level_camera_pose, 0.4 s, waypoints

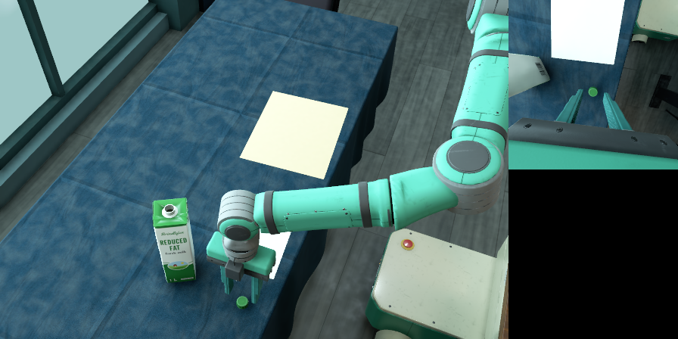R -25 1036 566, 0 100 0, 93 0 -36, 50. Camera 1839, 0 75 66, 100 0 0
R494759391500600500593500464050

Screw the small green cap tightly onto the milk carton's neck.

R494768391500600500593500464050
